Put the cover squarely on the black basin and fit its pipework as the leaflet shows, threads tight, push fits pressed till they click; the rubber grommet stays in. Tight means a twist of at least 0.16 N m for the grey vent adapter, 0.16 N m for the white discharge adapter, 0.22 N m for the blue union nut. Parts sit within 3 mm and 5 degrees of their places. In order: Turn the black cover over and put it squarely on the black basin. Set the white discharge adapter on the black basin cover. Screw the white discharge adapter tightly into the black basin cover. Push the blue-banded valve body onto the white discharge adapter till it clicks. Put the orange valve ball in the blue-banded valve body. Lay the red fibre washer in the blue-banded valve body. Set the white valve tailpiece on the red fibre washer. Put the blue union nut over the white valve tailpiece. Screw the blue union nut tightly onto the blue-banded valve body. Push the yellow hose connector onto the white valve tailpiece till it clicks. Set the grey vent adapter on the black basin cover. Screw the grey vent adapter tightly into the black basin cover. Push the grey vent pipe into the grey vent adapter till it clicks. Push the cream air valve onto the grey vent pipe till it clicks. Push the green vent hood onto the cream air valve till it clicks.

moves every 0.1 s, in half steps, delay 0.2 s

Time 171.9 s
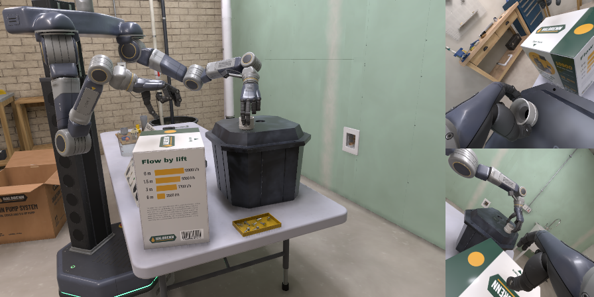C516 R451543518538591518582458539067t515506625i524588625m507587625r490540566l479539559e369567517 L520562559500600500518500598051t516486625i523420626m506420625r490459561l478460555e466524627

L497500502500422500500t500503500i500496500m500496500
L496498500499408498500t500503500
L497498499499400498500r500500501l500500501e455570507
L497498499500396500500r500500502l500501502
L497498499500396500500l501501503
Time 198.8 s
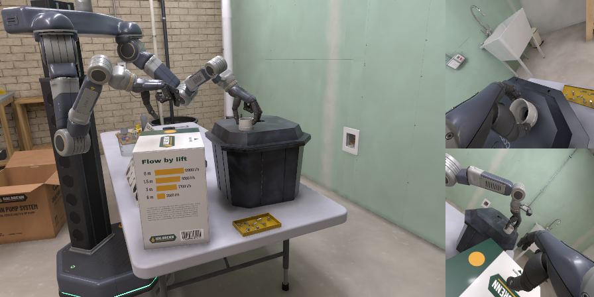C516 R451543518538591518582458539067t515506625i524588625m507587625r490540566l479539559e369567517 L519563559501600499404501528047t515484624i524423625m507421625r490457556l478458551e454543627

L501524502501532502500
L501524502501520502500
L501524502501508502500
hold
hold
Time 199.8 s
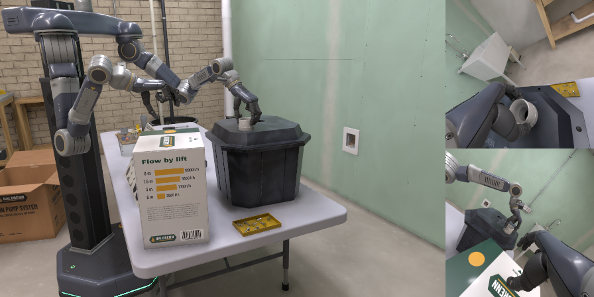C516 R451542519538591518582458539067t515506625i524588625m507587625r490540566l479539559e369567517 L519564559501600499421501562047t515484624i524423625m507422625r490457556l478458551e455542633

L500524500501528502500
L500524500501518502500
hold
hold
L498524501501510502500
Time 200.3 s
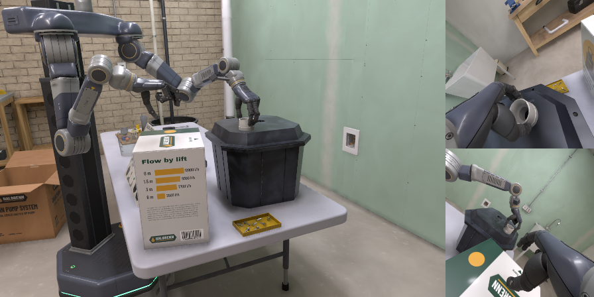C516 R451542519538591518582458539067t515506625i524588625m507587625r490540566l479539559e369567517 L520564559500600500439501579047t517484624i524423625m507422625r490457556l478458551e457540634

L498524501501520502500
L500524500501524502500
L498524501500524500500
L497524499500516500500
hold
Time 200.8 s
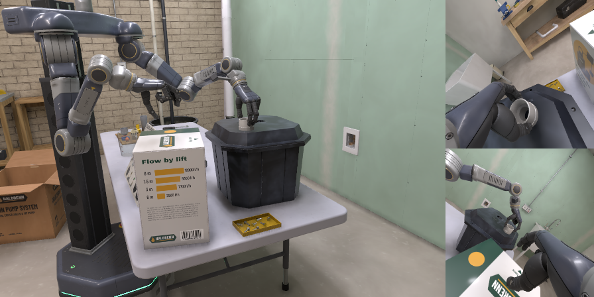C516 R451542519538591518582458539067t515506625i524588625m507587625r490540566l479539559e369567517 L520564559500600500448500586047t518485624i524423625m507422625r490457556l478458551e458539634

hold
L497524499501512502500
L497524499501520502500
L497524499501524502500
L497524499501524502500
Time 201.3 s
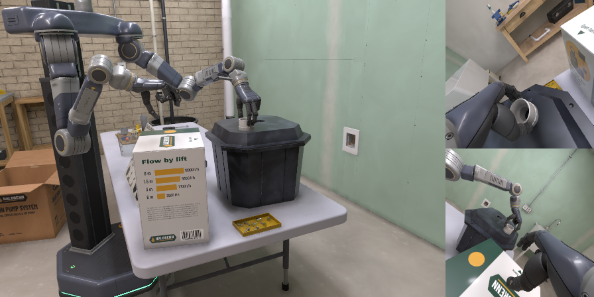C516 R451542519538591518582458539067t515506625i524588625m507587625r490540566l479539559e369567517 L520564559501600500456501590046t519484624i524423625m506423625r490457556l478458551e458538634

L497524499499516503500
hold
hold
L494524499500510500500
L494524499500516500500
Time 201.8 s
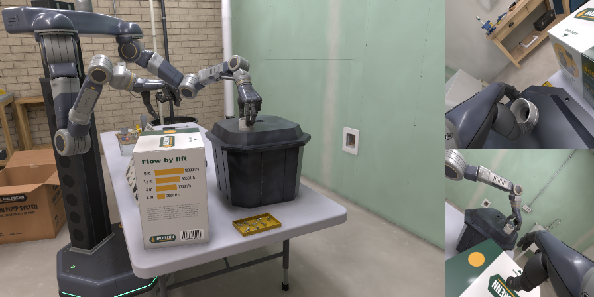C516 R451542519538591518582458539067t515506625i524588625m507587625r490540566l479539559e369567517 L520564559500600499469501595046t521485624i524423625m506423624r490457556l478458551e460536633

L494524499501518502500
L494522499501518502500
L494522499500512500500
hold
hold
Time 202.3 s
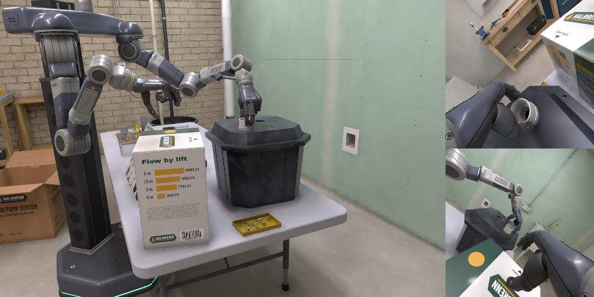C516 R451543519538591518582458539067t515506625i524588625m507587625r490540566l479539559e369567517 L520564559500600499480500598046t522484624i524423625m506423624r490457556l478458551e461534632

L494524499501512502500
L494524499501522502500
L494524499501526502500
L494524499501526502500t498447477
L493522500501518502500
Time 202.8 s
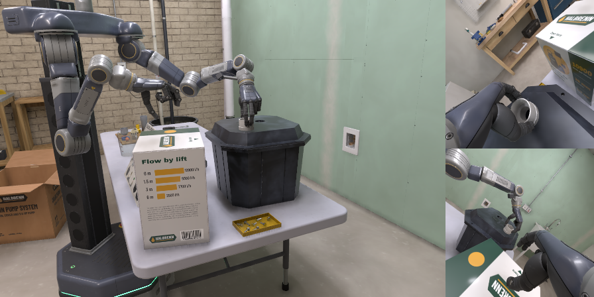C516 R451542519538591518582458539067t515506625i524588625m507587625r490540566l479539559e369567517 L520564559501600500487500599046t524484624i523423625m506424624r490457556l478458551e462532631

hold
hold
L490522499501492502500
L490520499501480502500e487522517
L491510501501486502500e492512514
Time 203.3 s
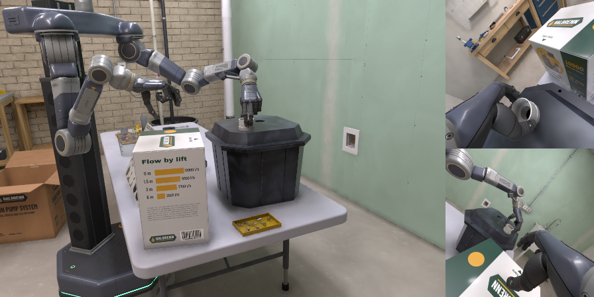C516 R451543519538591518582458539067t515506625i524588625m507587625r490540566l479539559e369567517 L521564559500600500497500600045t529484624i523423625m505425624r490457556l478458551e463530629

L493500500
L493498500
hold
hold
hold
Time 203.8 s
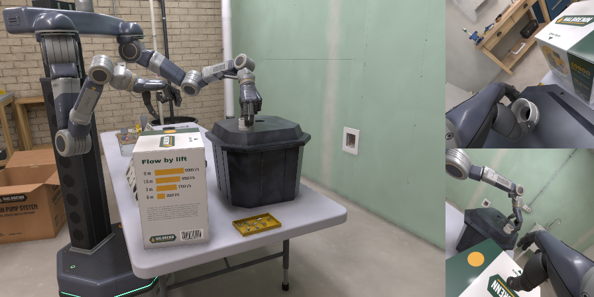C516 R451543518538591518582458539067t515506625i524588625m507587625r490540566l479539559e369567516 L520563559500600501487499599046t525484624i523423625m506424625r490457556l478458551e462532631

Lt498448478
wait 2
L499500498
L502500499
L503500498m499523491
L505500497499500498500
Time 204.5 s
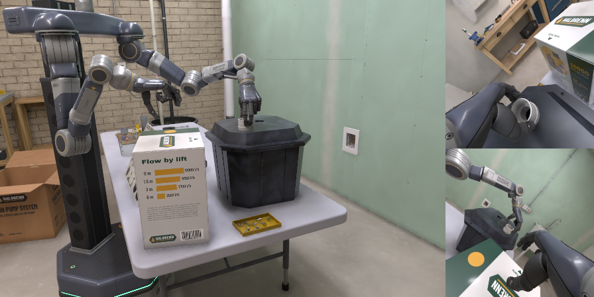C516 R451543519538591518582458539067t515506625i524588625m507587625r490540566l479539559e369567517 L520563559499600500488499599046t525484624i524423625m506424625r490457556l478458551e462532632

hold
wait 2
L502500499
L503500498
L504500500
hold
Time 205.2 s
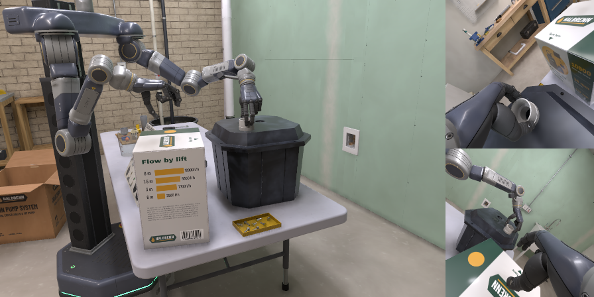C516 R451543518538591518582458539067t515506625i524588625m507587625r490540566l479539559e369567517 L521563558500600500488500599046t525484624i523423625m504424625r490457556l478458551e463531631

L502500499
hold
hold
hold
Lt498471494i499514498m501512497
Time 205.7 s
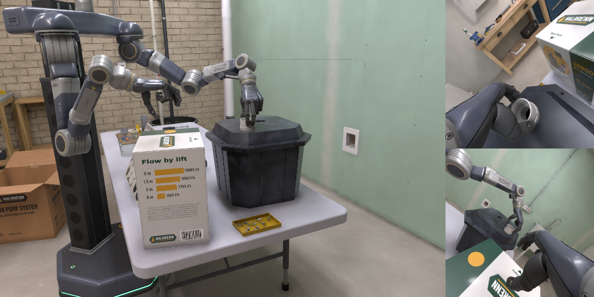C516 R451543518538591518582458539067t515506625i524588625m507587625r490540566l479539559e369567517 L521563558500600500488500599046t525484624i523423625m504424625r490457556l478458551e463531630

Lt500499500i500501500m500501500
Lt500501500i500499500m500499500
L498500501t500502500i500497500m500497500
Lt499502500i500496500m500496500
Lt497508499i500492500m500492500r500501502l500501501
Lt493511499i500489500m501489500r500501504l500501504
Lt492507500i500494500m501493500l500501503
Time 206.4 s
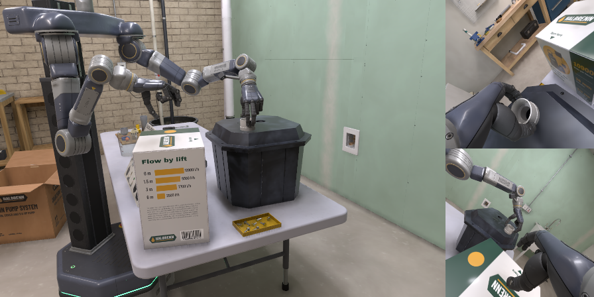C516 R451543518538591518582458539067t515506625i524588625m507587625r490540566l479539559e369567517 L522563558500600500488500599054t525488624i523418625m504420625r490457556l478459551e463531630

Lt494502500i500499500m502497500r500501506l501502503
L498494501t496498500l501502503
L497470502t498498500r500501505l501501503
L497446507500498500500r500500502
L495448537500488500500r500500502l501500502
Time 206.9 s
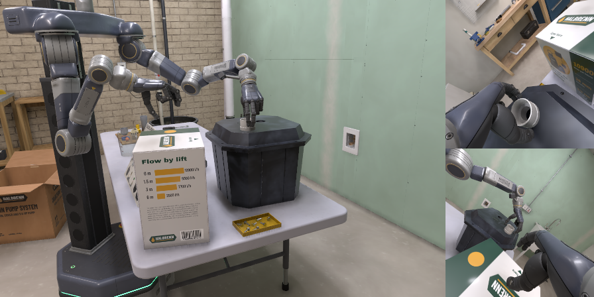C516 R451543518538591518582458539067t515506625i524588625m507587625r490540566l479539559e369567517 L522562558500600500488500599069t516496624i523411625m506412625r490460564l478461557e463531630

L491464572500478500500t499500500
L487490596500472500500
L487510603500470500500e460540571
L487518603498468501500
L487516603500468500500
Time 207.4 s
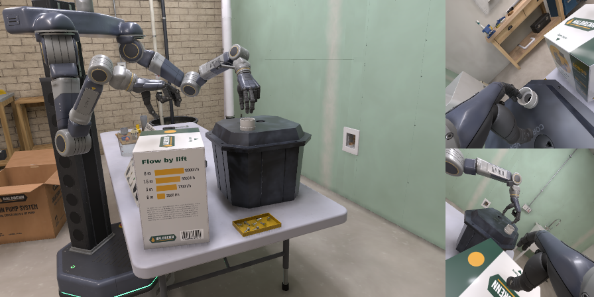C516 R451543519538591518582458539067t515506625i524588625m507587625r490540566l479539559e369567517 L520554575500600500470500596068t515495624i523411625m506412625r490460566l479462559e460533640

L487516603501468502500
L487516603501468502500
L487516603501468502500
L487516603502468499500e448528533
L487516603502466499500e447524529
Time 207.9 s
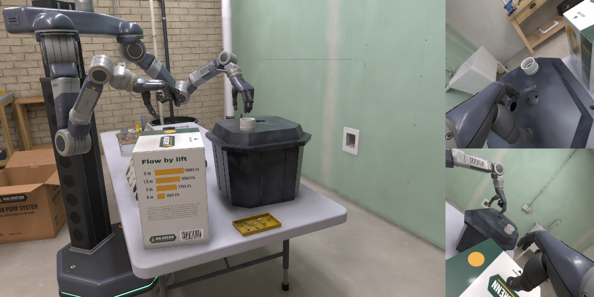C516 R451543519538591518582458539067t515506625i524588625m507587625r490540566l479539559e369567517 L517559603500600499442501582068t515495624i523411625m506412625r490460566l479462559e446545655

L486516601501466502500e449522521
L486516601501466502500e452522514
L486516601500464500500e454520510
L488516600500464500500
L490516599503464501500
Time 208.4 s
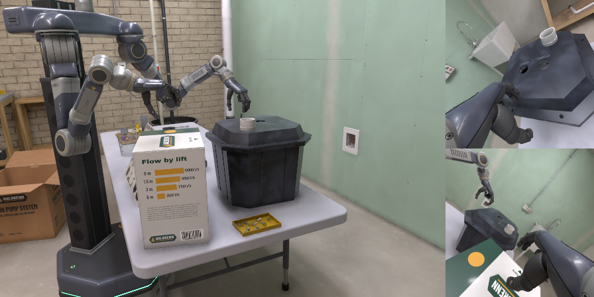C516 R451543519538591518582458539067t515506625i524588625m507587625r490540566l479539559e369567517 L513564632500600499419500558068t515495624i523411625m506412625r490460566l479462559e431552662

L487516596503464501500
L488514593500464500500
L489514595500464500500
L488514593502464499500
L488514593502464499500e482502509
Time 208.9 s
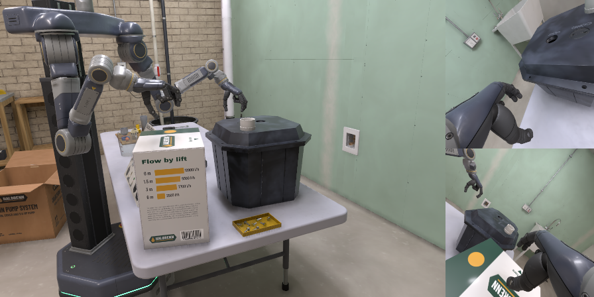C516 R451543519538591518582458539067t515506625i524588625m507587625r490540566l479539559e369567517 L510568659500600499404500527068t515495624i523411625m506412625r490460566l479462559e421556663

L487516591500464500500
L488526589501466502500
L489538580503468501500
L492556555502478499500
L495564529502488499500
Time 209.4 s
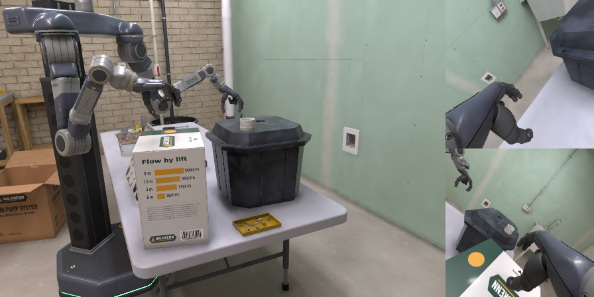C516 R451543519538591518582458539067t515506625i524588625m507587625r490540566l479539559e369567517 L507575685500600500400500493068t515495624i523411625m506412625r490460566l479462559e416557664

L498552511
L498534501
L499516498
L498504497500500500500
hold
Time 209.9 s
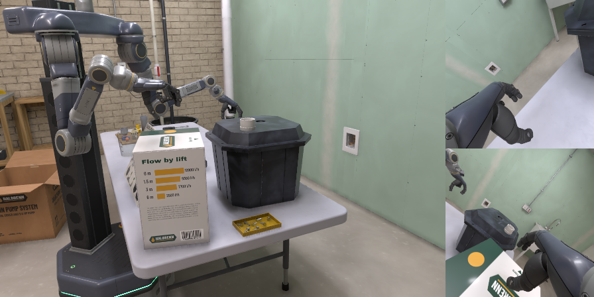C516 R451543519538591518582458539067t515506625i524588625m507587625r490540566l479539559e369567517 L507588691500600500401500484068t515495624i523411625m506412625r490460566l479462559e413560660

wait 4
L499496498
hold
hold
hold
B499502503
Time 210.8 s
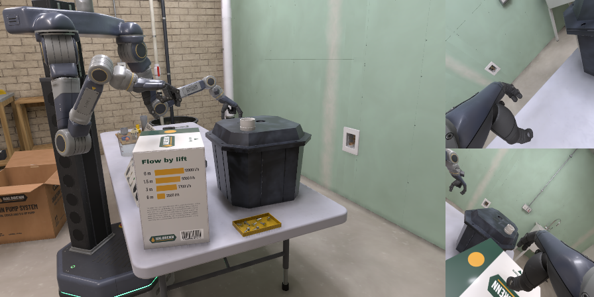C516 R451543519538591518582458539067t515506625i524588625m507587625r490540566l479539559e369567517 L507588691500600500401500484068t515495624i523411625m506412625r490460566l479462559e413560660

B495508511
B490517522
B484527533
B479535544
B475541553
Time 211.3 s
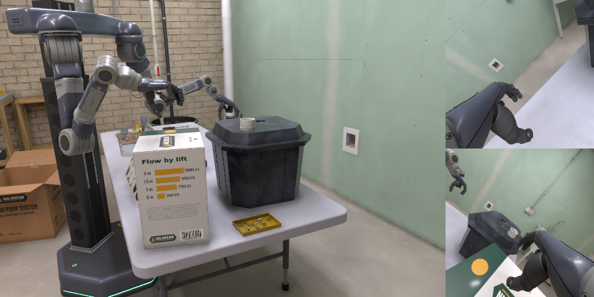C516 R453543527537591520580458542067t515506625i524588625m507587625r490540566l479539559e370567521 L500588702500600501402500480068t515495624i523411625m506412625r490460566l479462559e410560666

B471546560
B468550566
B466553570
B465555573
B464555573
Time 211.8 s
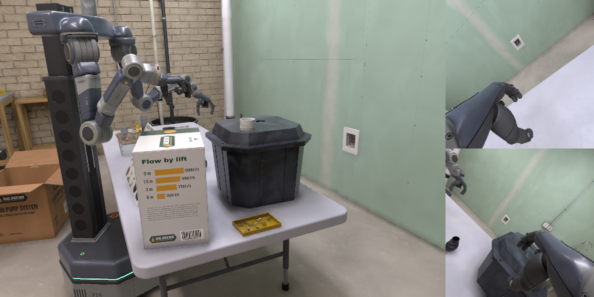C516 R455543578532591528568458560067t515506625i524588625m507587625r490540566l479539559e376567551 L462588759500600500409500458068t515495624i523411625m506412625r490460566l479462559e384560700

B465554571
B467551567
B470547562
B473542556
B478536547
